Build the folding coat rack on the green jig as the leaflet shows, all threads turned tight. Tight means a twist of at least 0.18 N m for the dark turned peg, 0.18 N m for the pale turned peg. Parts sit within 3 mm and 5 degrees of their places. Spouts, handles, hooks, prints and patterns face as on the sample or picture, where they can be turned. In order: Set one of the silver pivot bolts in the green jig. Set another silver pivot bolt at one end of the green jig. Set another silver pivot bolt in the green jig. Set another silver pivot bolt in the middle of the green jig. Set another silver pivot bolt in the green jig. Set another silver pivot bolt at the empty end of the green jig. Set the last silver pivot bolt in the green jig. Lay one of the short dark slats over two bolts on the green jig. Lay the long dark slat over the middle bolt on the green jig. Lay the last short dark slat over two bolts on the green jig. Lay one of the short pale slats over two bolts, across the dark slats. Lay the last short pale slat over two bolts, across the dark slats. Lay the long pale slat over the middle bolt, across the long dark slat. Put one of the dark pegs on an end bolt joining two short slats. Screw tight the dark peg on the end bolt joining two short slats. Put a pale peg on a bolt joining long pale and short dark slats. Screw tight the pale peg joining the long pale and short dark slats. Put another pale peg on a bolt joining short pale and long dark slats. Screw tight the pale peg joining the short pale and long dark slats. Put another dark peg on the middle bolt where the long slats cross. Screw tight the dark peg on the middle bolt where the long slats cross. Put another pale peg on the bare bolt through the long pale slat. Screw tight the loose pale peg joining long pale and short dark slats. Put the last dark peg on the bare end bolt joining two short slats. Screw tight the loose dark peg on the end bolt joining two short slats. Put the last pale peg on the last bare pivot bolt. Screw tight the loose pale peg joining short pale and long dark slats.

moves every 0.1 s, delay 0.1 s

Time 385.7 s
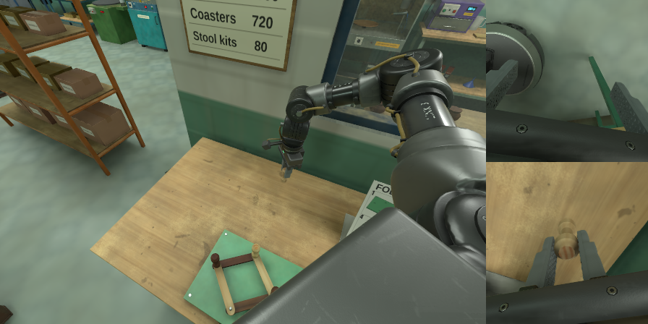C546 R540654375500600501474499597025e589553358 L369656233500600500437500578110e350558184

R474501448499476500500
R475501448499476500500
R474500448499476500500
R475500449500476500500
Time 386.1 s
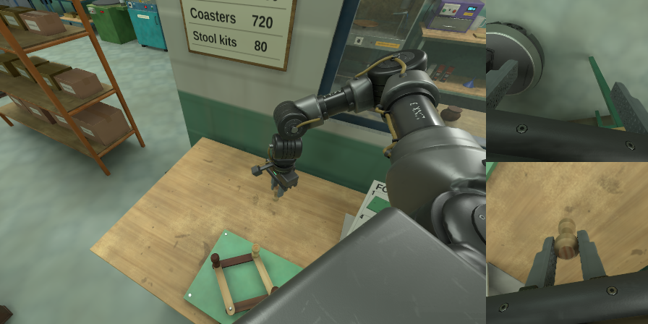C546 R529654354500600500443500582025e581554361 L369656233500600500437500578110e350557183

R475500449500476500500
R475500449499477500500
R475500448499477500500e444504507
R474500448499476500500
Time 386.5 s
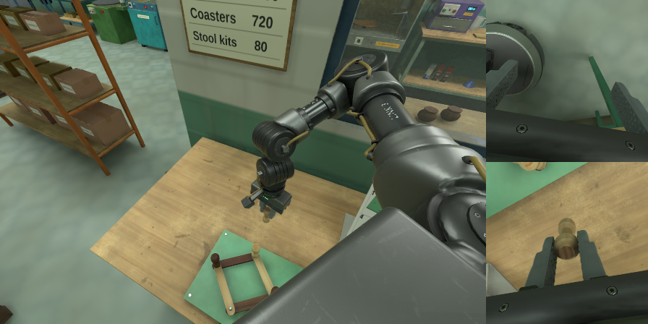C546 R519654333500600501419500558025e562556365 L369656233500600500437500578110e350557183

R475501448500476500500
R475500448500476500500e422505493
R475500448500476500500e416504484
R475500449499476499500e418505476
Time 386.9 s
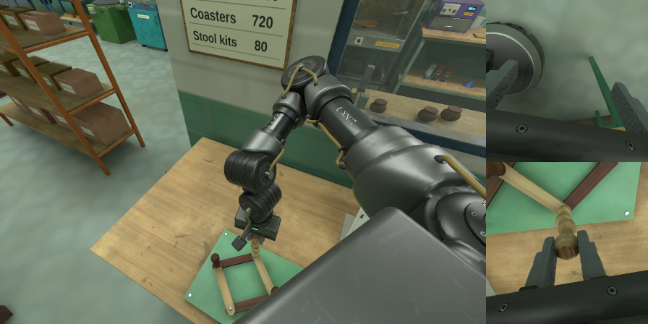C546 R510654315500600501405500531025e539559364 L369656233500600500437500578110e350558183

R475502448499476499500
R475503449500476500500e421505460
R476505449500477501500e425502451
R479509454500479500500e440507454
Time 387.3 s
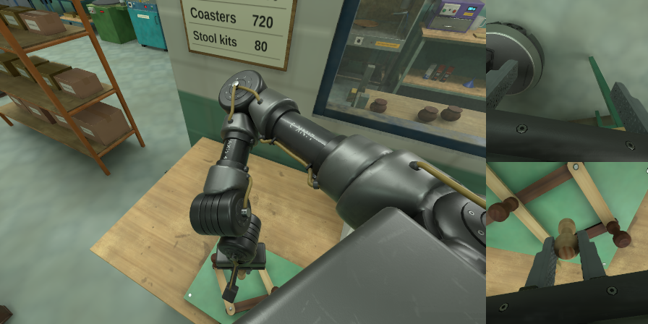C546 R500655294500600501400500497025e505561351 L369656233500600500437500578110e350557183

R482513462499481500500e461514464
R488514475499486500500e478516475
R494513488500491500500e490515488
R499509496500495500500e498512496
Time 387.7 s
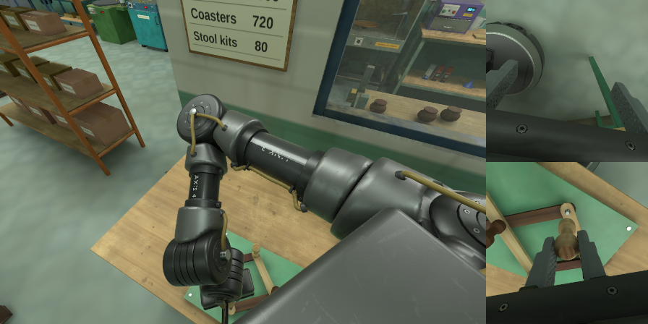C546 R493661280501600500404501473025e486567334 L369656233500600500437500578110e351557184

Re500504500
hold
hold
hold
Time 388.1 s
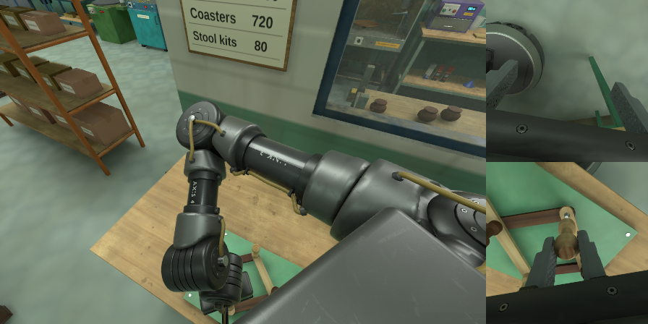C546 R493662279501600500404501471025e485568334 L369656233500600500437500578110e350557184

R500507501
R500514501500500501500
R501520501
R501521500
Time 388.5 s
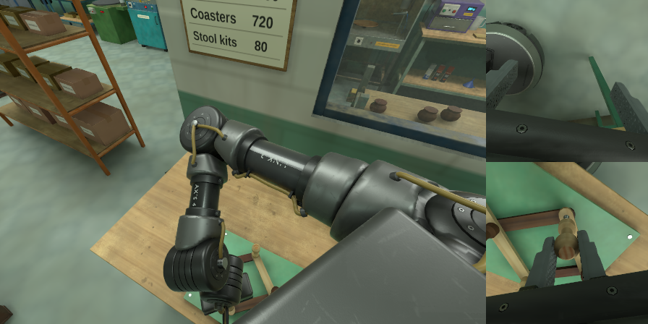C546 R493667280500600500404500471025e487573335 L369656233500600500437500578110e350557183

R501516500
R500510500
R500507500
R500506500
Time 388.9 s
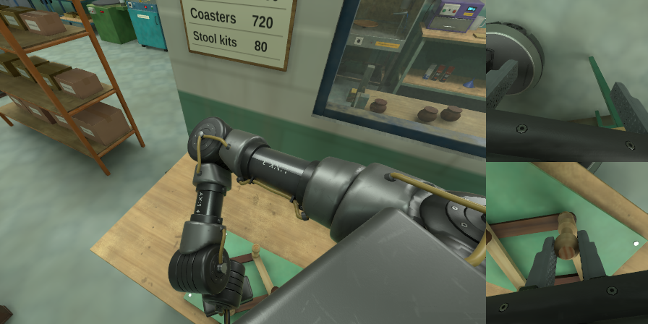C546 R493672280500600500404500471025e489578335 L369656233500600500437500578110e350557184

R500504500
hold
hold
R500500499499523500500
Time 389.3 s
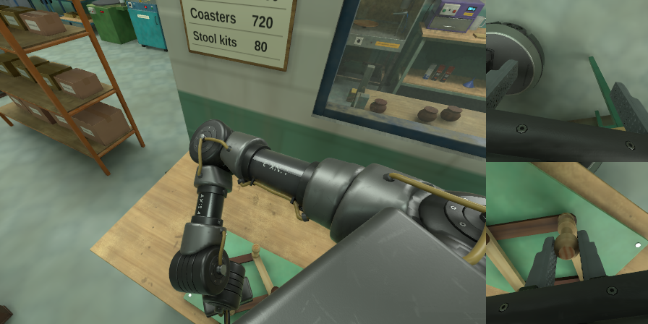C546 R493673280500600500404500471025e489579335 L369656233500600500437500578110e350557183

R500501499499547500500
R500501499499558500500
R500501499500559501500e500501502
R499501499500559501500
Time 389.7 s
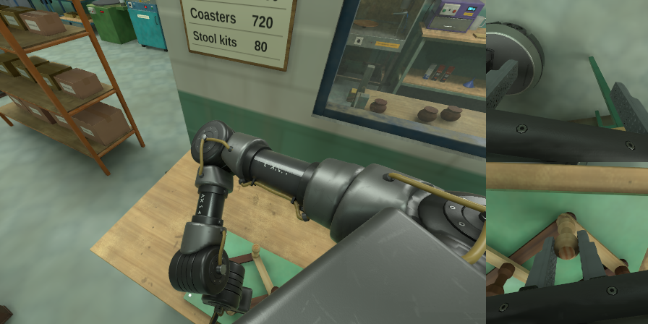C546 R493673280500600500409500542025e490580335 L369656233500600500437500578110e350557183

R499501499500559501500
R499501500499559501500
R499501500499559501500
R499501500500559501500
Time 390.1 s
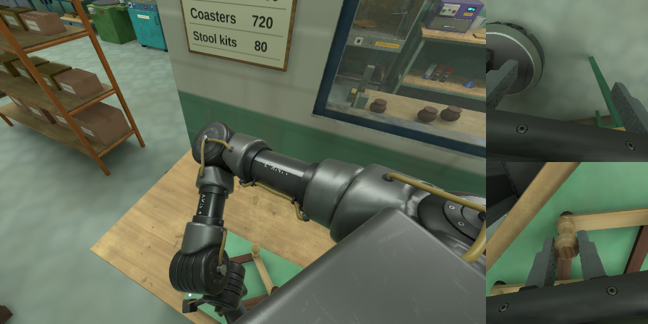C546 R493673280500600500460500592025e490581336 L369656233500600500437500578110e350557184

R499501500500559501500e500501500
R499501500500559501500
R499501501500559500500
R499501501500560500500
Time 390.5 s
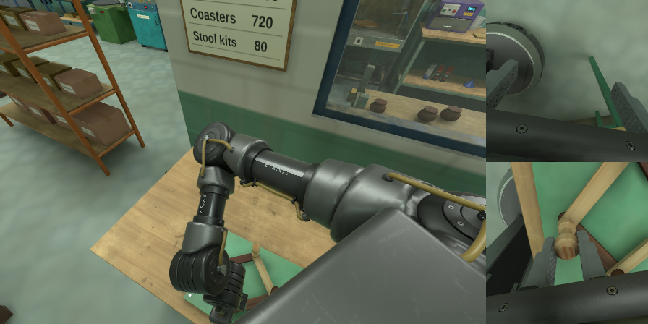C546 R493673279500600500550500587025e491582336 L369656233500600500437500578110e350557184

R499501501500560501500
R499501501500559501500e501501500
R499501501500559501500
R499501501500559500500
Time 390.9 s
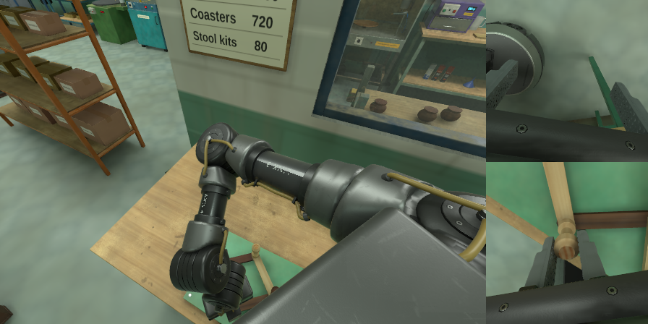C546 R493673279500600499598500521025e492582336 L369656233500600500437500578110e350557184

R499501501501559500500
R499501501501559500500
R499501501500559500500
R500501501500559500500e501501501
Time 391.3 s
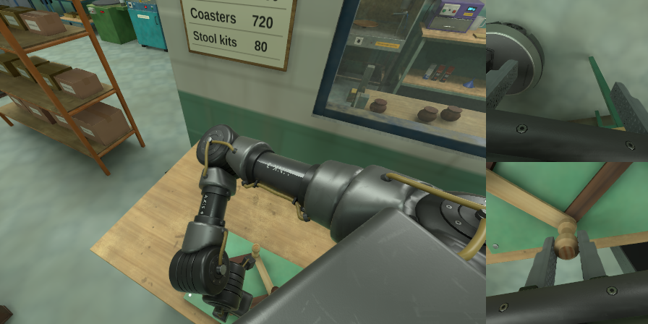C546 R493673279500600500587500450025e492583336 L369656233500600500437500578110e350557184

R500501501500559501500
R500501501500558500500
R500501501500555500500
R500501501500537500500
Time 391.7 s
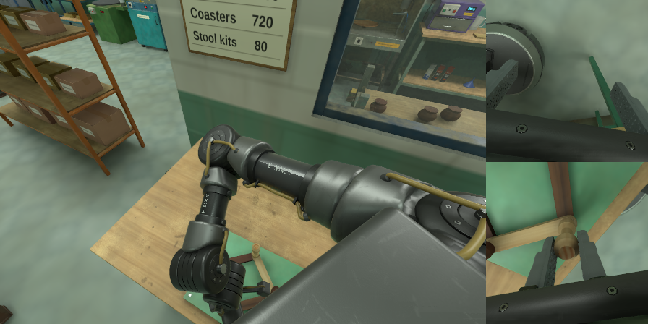C546 R493673279500600500513500401025e493584337 L369656233500600500437500578110e350557184

hold
hold
hold
R500501501501477500510
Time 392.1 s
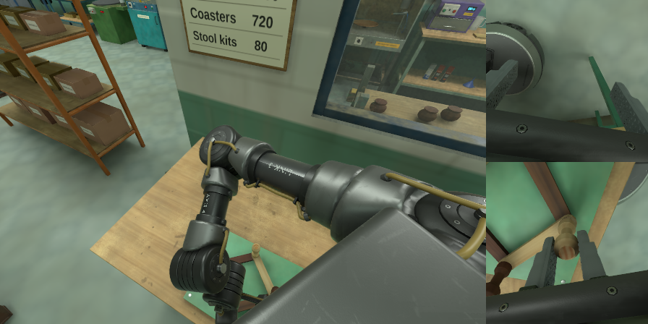C546 R493673279500600499500499400025e493585337 L369656233500600500437500578110e350557183

R500501501501454500509
R500501501501442500500e497497499
R500501501500441500500
R500500500500441500500
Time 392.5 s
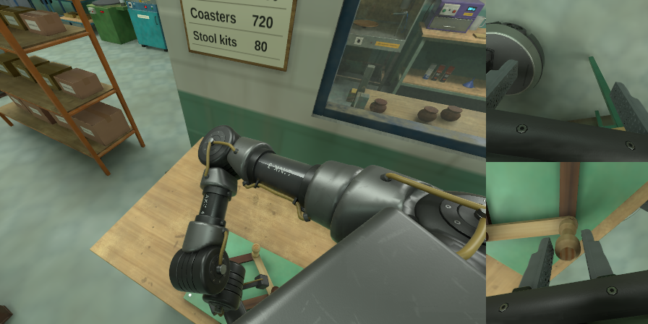C546 R493674280500600500558500418034e493584336 L369656233500600500437500578110e350558183

R500500500500441500500
R500499500500441501500e497495499
R500499500500442501500
R500500500501442500500
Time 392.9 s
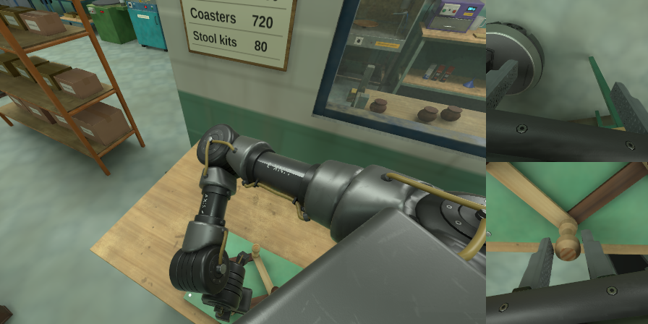C546 R493673280500600500599500488034e492583336 L369656233500600500438500578110e350557184

R500500500501442500500
R500500500500442500500
R501500500500442500500
R501500500500442500500e498496500
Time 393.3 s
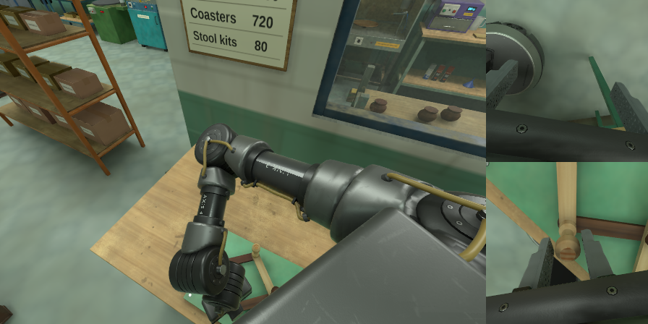C546 R493673280500600500569500572034e492582336 L369656233500600500437500578110e350557183

R500500500500441500500
R500500501500441500500
R500500500500442500500
R500500500500442500500
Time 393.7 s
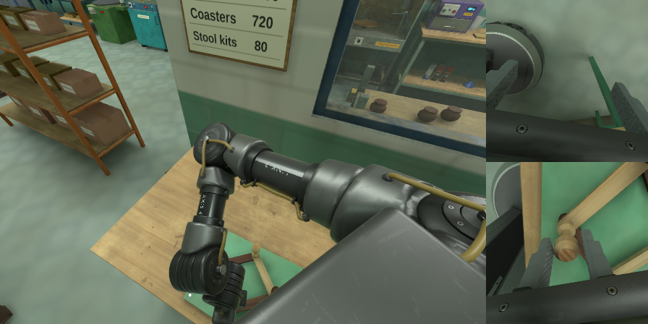C546 R493674280500600500493500600034e491581336 L369656233500600500437500578110e350557184

R500500500500442500500e498497499
R500500500500442500500
R500500500500441500500
R500500500500442500500
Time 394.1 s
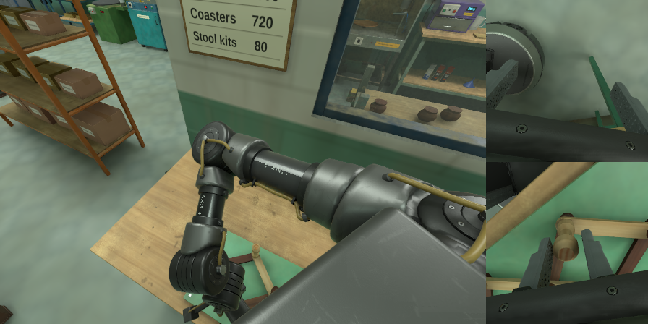C546 R493674279500600500422500563034e490581335 L369656233500600500437500578110e350558184

R500500500500442500500e498497500
R501500500500442500500
R501500500500441500500
R500500500500442500500
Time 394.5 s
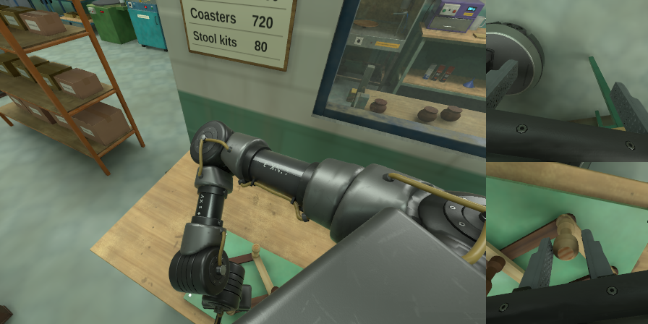C546 R493674280500600500400500496034e490580335 L369656233500600500437500578110e350557183

R500500500500441500500e498496500
R500500500500442500500
R500500500500449500466
R500500500500488500500
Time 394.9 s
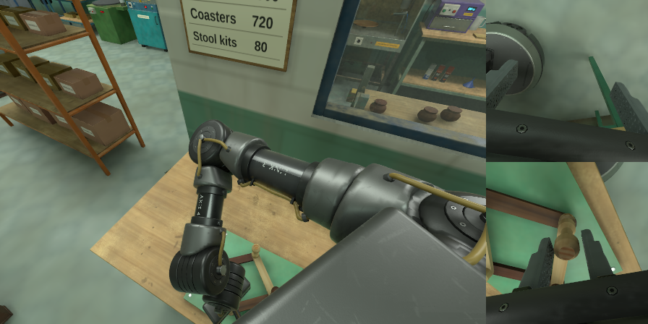C546 R493674279500600500435500424034e489579335 L369656233500600500437500578110e350558184

R501500500500530500500
R501500500500554500500e500501500
R500500500500559500500
R500500500500558500500
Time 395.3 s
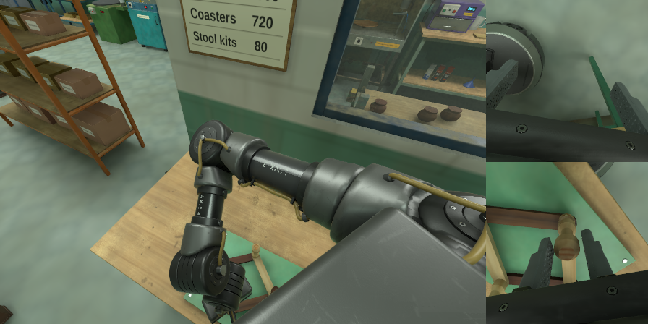C546 R493674279500600500411500455027e489579335 L369656233500600500438500578110e350557184

R500500500500559500500
R500500500500559501500
R500500500500559501500e501501501
R499500500500559501500
